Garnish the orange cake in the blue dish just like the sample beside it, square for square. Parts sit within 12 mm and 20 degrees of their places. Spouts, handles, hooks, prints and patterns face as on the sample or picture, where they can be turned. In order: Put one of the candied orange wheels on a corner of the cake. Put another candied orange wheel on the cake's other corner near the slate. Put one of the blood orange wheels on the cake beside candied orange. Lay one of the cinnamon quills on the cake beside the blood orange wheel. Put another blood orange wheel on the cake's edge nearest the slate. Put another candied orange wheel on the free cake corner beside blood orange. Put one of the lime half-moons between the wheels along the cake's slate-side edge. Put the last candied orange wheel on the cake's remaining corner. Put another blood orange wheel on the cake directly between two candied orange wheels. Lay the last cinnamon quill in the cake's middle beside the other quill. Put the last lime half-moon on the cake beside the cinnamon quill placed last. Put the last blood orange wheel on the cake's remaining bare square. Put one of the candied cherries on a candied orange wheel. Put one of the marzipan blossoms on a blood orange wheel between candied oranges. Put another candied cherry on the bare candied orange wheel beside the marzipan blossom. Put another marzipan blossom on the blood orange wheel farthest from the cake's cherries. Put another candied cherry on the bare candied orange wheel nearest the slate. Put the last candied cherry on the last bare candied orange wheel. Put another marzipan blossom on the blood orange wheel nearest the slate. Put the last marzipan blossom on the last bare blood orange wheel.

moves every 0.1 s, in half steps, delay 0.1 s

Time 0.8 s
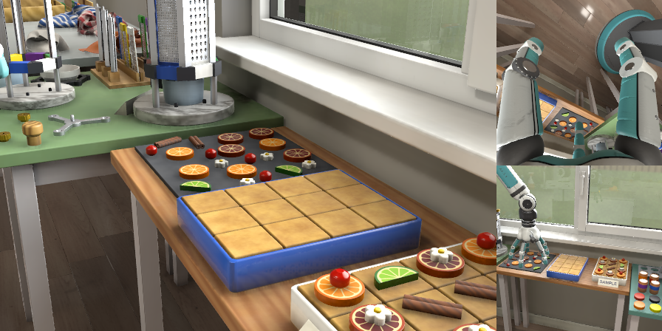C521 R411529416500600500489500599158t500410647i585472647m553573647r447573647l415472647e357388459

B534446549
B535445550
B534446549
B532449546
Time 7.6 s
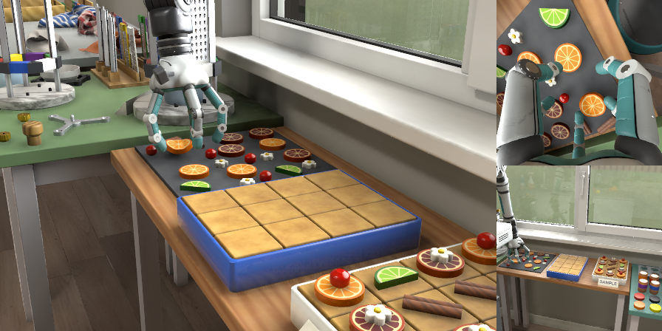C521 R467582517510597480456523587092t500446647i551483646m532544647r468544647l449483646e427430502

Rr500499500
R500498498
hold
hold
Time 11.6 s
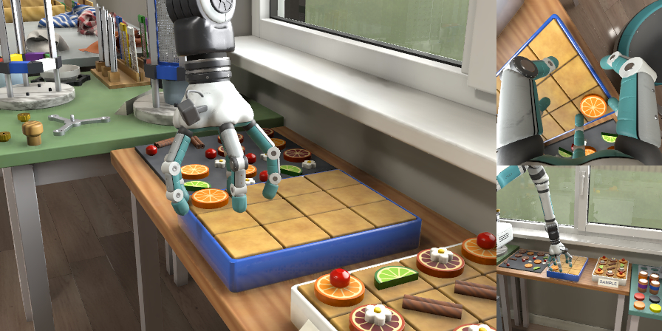C521 R486578442509597479461522589110t500438647i560480647m537551647r463551647l440480647e442422453

R503468541502500502500
R509478572501500506500
R512492590501500508500
R511502598501500508500
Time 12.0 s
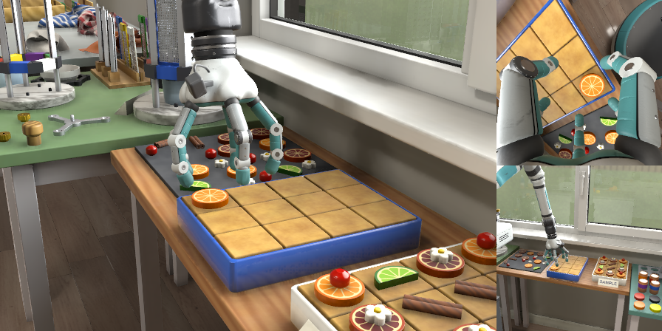C521 R487572453506598480460521589110t500437647i560480647m537551647r463551647l440480647e440418458

R509506600503500508500
R511508598503500508500
R511510598503502508500
R511510598503502508500
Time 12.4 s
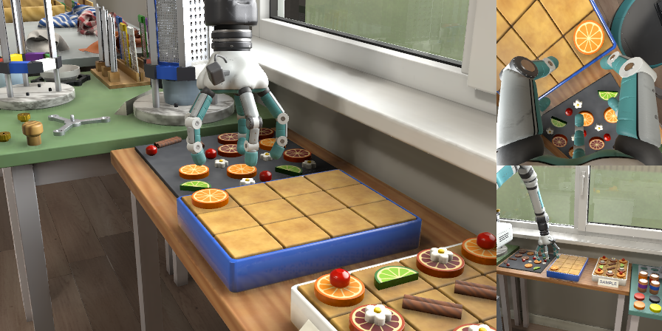C521 R490574475500598481459518590110t500437647i560480647m537551647r463551647l440480647e440423471

R511510598503500508500
R511512598503500508500
R511512598503500508500
R513510599503500508500
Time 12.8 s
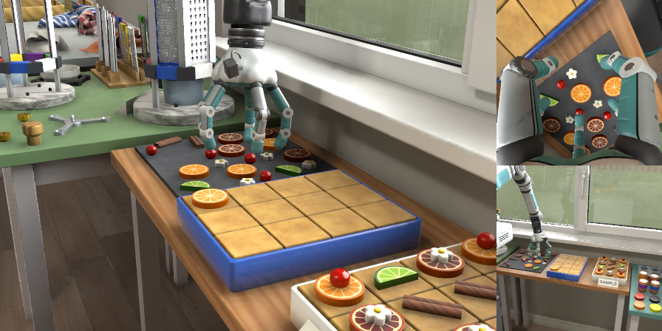C521 R492577498493598482459514590110t500437647i560480647m537551647r463551647l440480647e440432482

R513510597503500508500
R512512594503500508500
R509510588503500506500
R508508576503500504500
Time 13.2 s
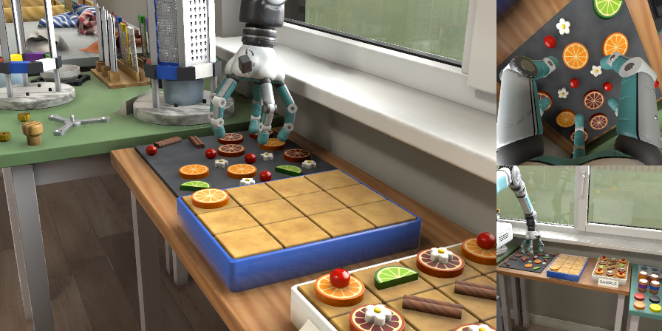C521 R495579519486598483458510590110t500437647i560480647m537551647r463551647l440480647e440445492

R507504553503500504500
R504502533
R502500514
hold
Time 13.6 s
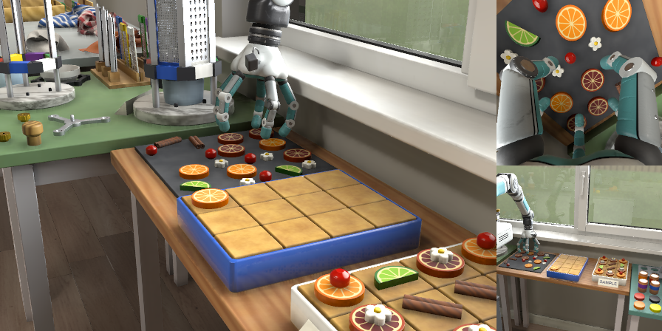C521 R496580531484597484457507590110t500437647i560480647m537551647r463551647l440480647e439455497

hold
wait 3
R501498496
hold
R499498496
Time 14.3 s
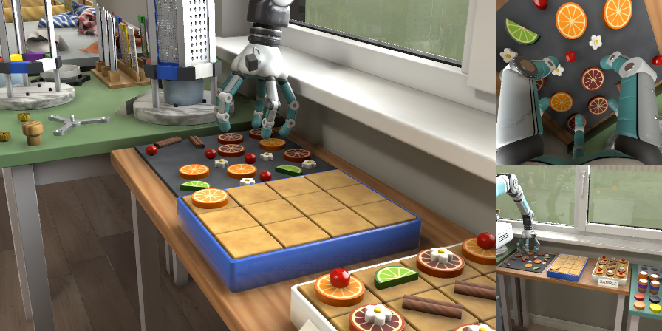C521 R496581531484597485458507590110t500437647i560480647m537551647r463551647l440480647e439456497

hold
hold
R504510499
R508522501
R506526501
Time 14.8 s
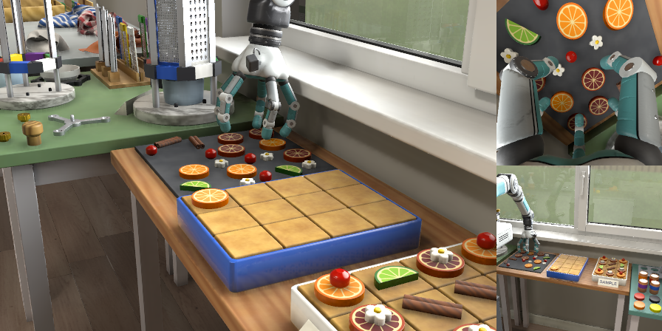C521 R497582531484598485458507590110t500437647i560480647m537551647r463551647l440480647e439457497

R504524501t500502500i499501500m500499500r501499500l502501500
R502518498t500505500i495502500m498496500r503496500l505502500
R500512498m496494500
R500506498t500504500i495501500m498497500r503496500l505502500
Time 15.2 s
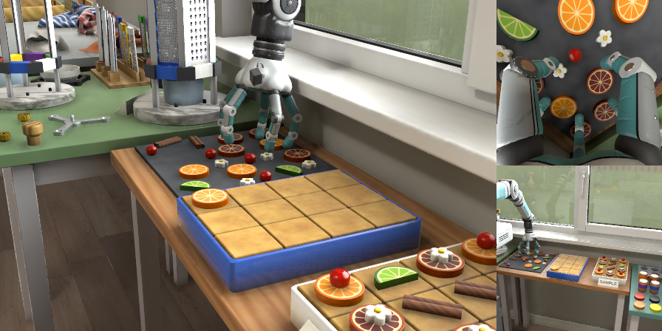C521 R498587531484597484458507590107t500439647i559481647m537551647r464550647l441481647e439464497

R502500500t500504500i495501500m497497500r503496500l505502500
R502500500t500500499i499500500m499499500r500499500l501500500
R502500500t500504499i494502499m496494499r503494499l506502499
R500500500t500504499i494502499m496494499r503494499l506502499
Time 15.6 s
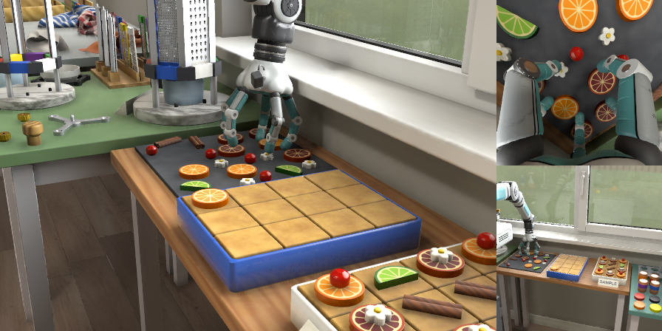C521 R498588532484598485458507590097t500444647i554482647m533546647r468547646l447483647e439466497

Rt500505500i493502500m496494499r503493500l507502500
R500496498t500500501i501500501m500501500r499499501l500501501
R500492498
R498484498l497502500
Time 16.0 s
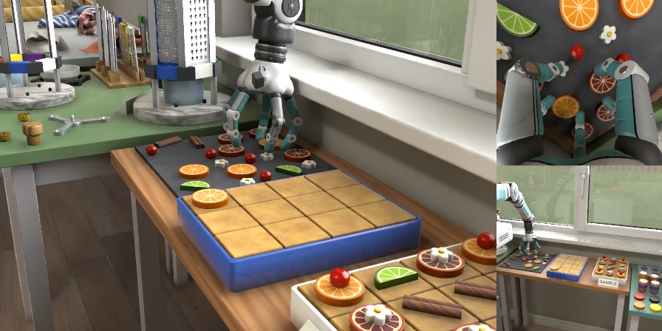C521 R499588532484598485458507590088t500448646i548484646m530541646r470544646l451482646e439467497

R496476497r498499500l498502500
R493470495
R487468492r500499500l500501500
R489478492l501500500
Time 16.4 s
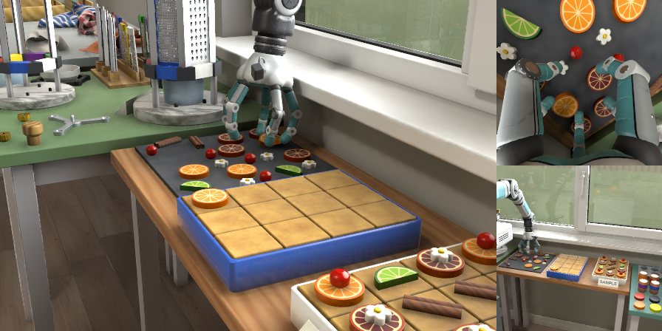C521 R498584532484598485458507590092t500446647i551483647m531543646r468544647l448484647e439462497

hold
R498498498
hold
hold
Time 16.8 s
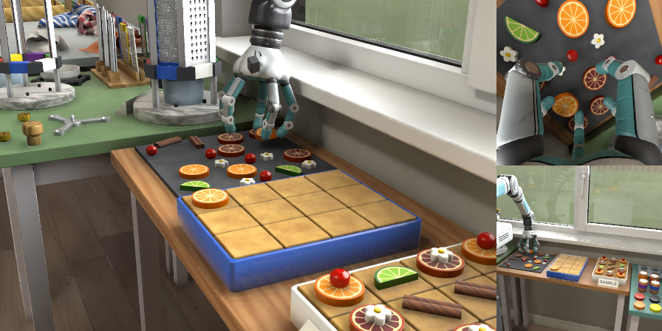C521 R497582531484598485458507590092t500446647i551483647m531543646r468544647l448483647e439458497

hold
hold
hold
hold
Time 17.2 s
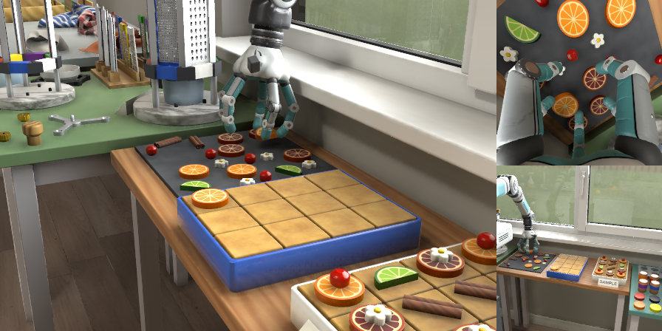C521 R497581531484597485458507590092t500446647i551483647m531543646r468544647l448483647e439458497

R502488482500502500500
R505480464
R512476437500504500500
R521478416500506502500
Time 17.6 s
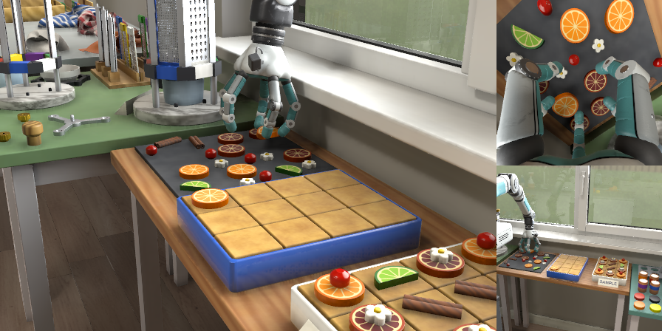C521 R498579528484597485458507591092t500446647i551483647m531544646r468544647l448483647e439455495

R529480403502508500500
R532482399500508500500
R532484397500508500500
R534486398500508500500
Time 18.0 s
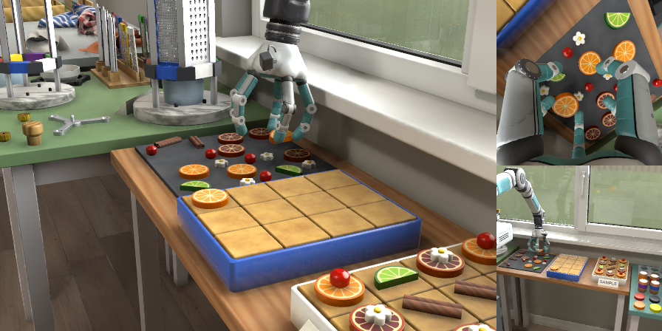C521 R504575508483597486463507593092t500446647i551483647m531544646r468544647l448483647e444448485

R534488398500508500500
R531490401498508500500
R528494411498506500500
R527496421500506500500
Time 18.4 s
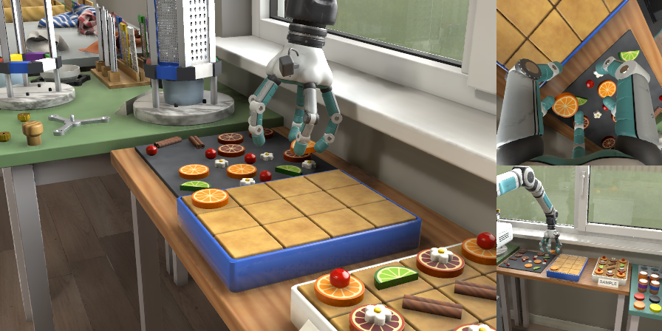C521 R511573486482597487469507595092t500446647i551483647m531544646r468544647l448483647e448446473

R523500430
R518504442500504500500
R512512457
R508518469498502500500
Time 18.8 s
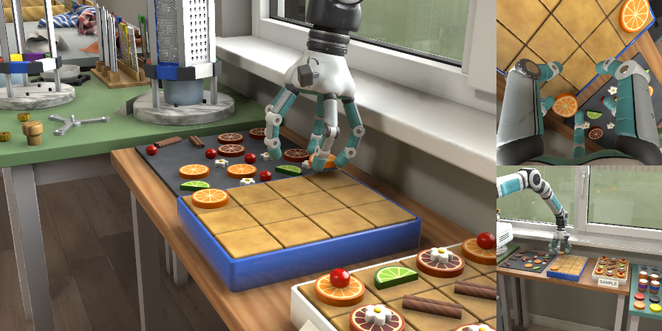C521 R517574470481597488473506596092t500446647i551483647m531544646r468544647l448483647e450448464

R504518484
R499514494t500499500i502499500m502501501r499501500l499500500
R496504497500500498500t500495500i505498500m504504501r497504500l495499500
R493500495t500492500i508497500m505507500r494508500l491497500
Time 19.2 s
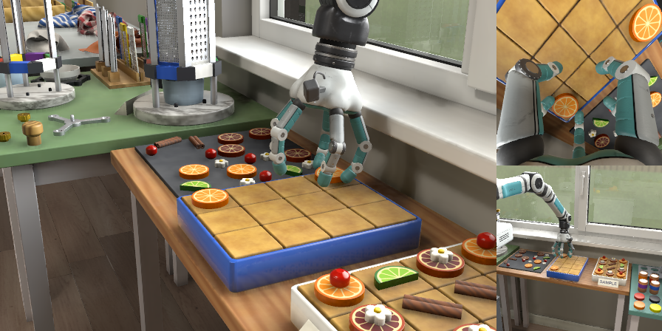C521 R518578466481597488473507596092t500446647i551483647m531544647r468544647l448483647e451452462

R492498497t500492500i507498500r494508500l490497500
Rr497504500l495498500
R498496500m502502500
Rm501501500l501500500
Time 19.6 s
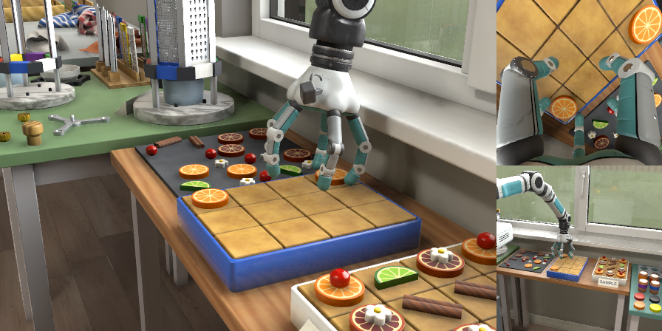C521 R517578466481597488474507596109t500438647i559481647m536550647r463552647l439480647e451451462

hold
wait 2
R498500502
hold
R498498500
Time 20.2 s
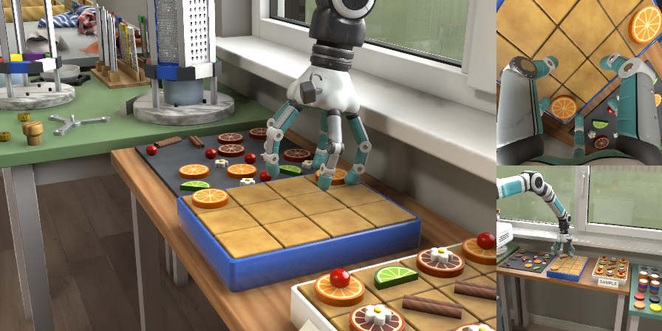C521 R517578466481597488474507596110t500437647i559481647m537551647r463552647l440480647e451451462

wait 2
R496482501
R493468509
R485470538499492496500
R475480567497486494500
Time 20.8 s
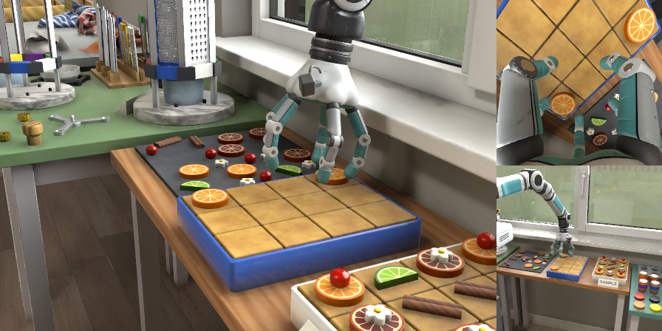C521 R516574467481597488474507596110t500437647i559481647m537551647r463552647l440480647e450448463

R468492589497484492500
R467502595497482490500
R465506594497480490500
R465508594499480492500
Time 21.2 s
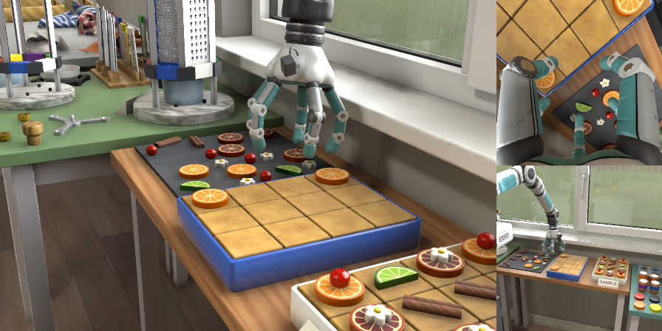C521 R511573485490598484463511592110t500437647i559481647m537551647r463551647l440480647e446441474

R465512594499482492500
R466514592499482490500
R466512592499482490500
R468512593501482490500
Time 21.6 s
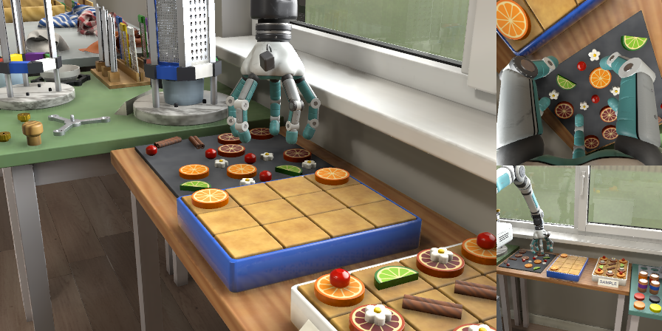C521 R504576506499598481451516585110t500437647i559481647m537551647r463552647l440480647e441440487

R468512593501482490500
R468512591501482490500
R471510583501482492500
R476510572501486492500
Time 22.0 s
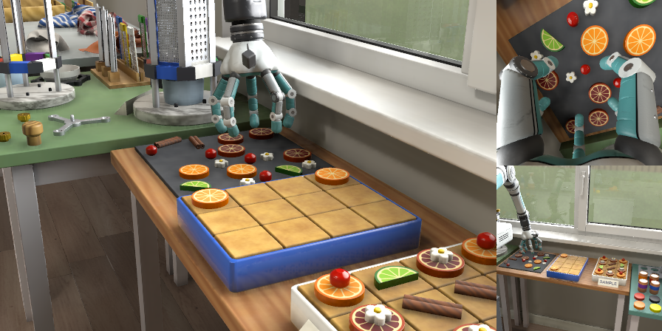C521 R497579527509598482440520578110t500437647i559481647m537551647r463552647l440480647e435442499

R485506550501490494500
R490502531503494496500
R494500513502496498500
hold
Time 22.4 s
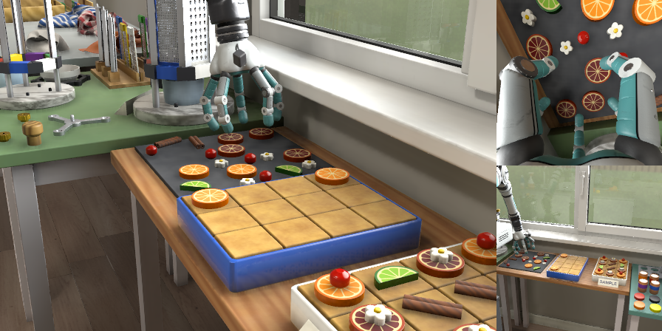C521 R493580539515597483435523573110t500437647i559481647m537551647r463551647l440480647e431444505

hold
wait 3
R501498496
hold
hold
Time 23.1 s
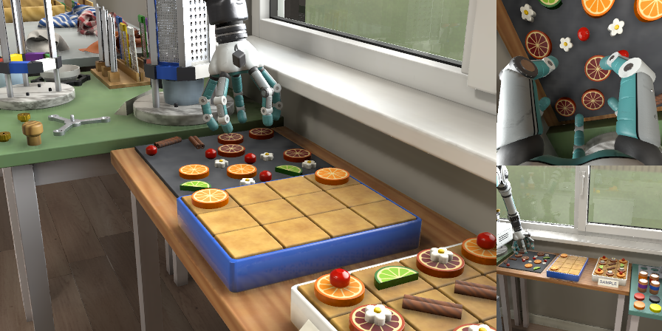C521 R493581540515597483435522572110t500437647i559481647m537551647r463552647l440480647e430444505

hold
R498510498
R499522496
R499526496
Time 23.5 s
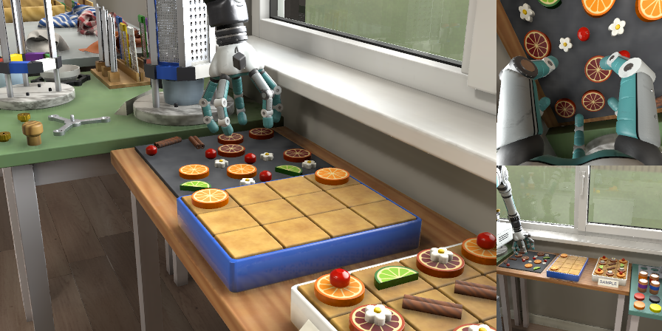C521 R493583539515597483435522572110t500437647i559481647m537551647r463551647l440480647e431445505

R500524498t500501500i499500500m499499500l501501500
R498520498t500505500i496501500m497496500r503496500l504502500
R498510498r505494500l507503500
R496504499i496501500m497496500r503496500l504501500
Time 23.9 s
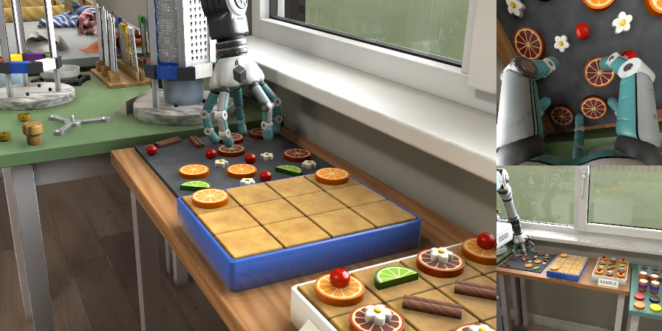C521 R493588539515597483435522572106t500439647i558481647m535549647r464550647l442481647e431450506

R496502501t500504500i496501500m497496500r503496500l504501500
R496502501t500504500i496502500m497496500r503496500l504501500
R496502499t500501500i499501500m499499500r501499500l501500500
R496500499t500504499i493502499m495494499r505495499l507502499
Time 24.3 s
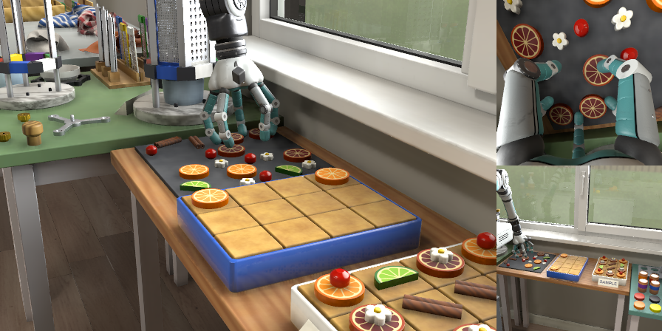C521 R493588540515598484435522572096t500444647i553483647m533544647r466545647l447483647e431451506

Rt500504499r505495499l507502499
R496498497t500505499i493502499m495494499r506494499l507502499
R498492498t500499500i502500500m500502500r501501500l498500500
R498484498t500498501m500504501r501503501
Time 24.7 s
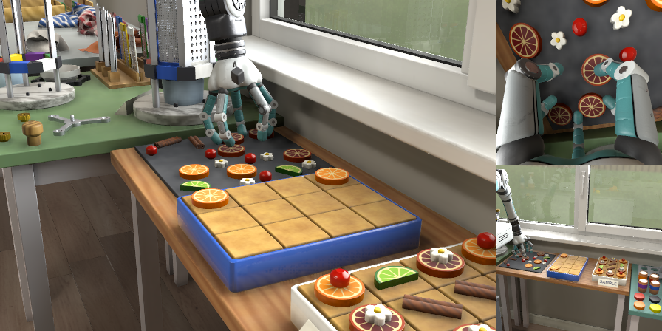C521 R492588540515597484435522572087t500448646i547485646m532540646r468541646l453485646e431451506

R498476498m500505501r501504501
R500470498
R500468498m499502500
R498478498
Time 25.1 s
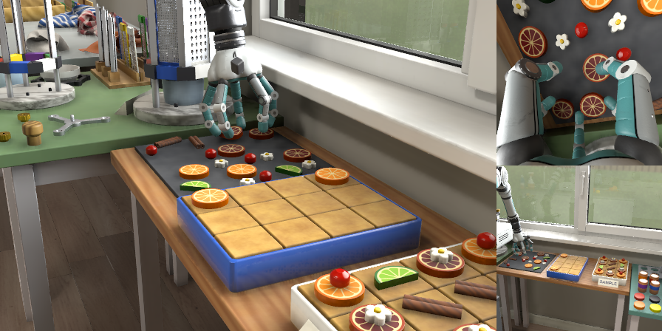C521 R492583540515597484435522572093t500446647i551484646m532545647r468544647l449484646e430447506

R500490498
Rm499500500
Rm499499500
hold
R499496496m499498500
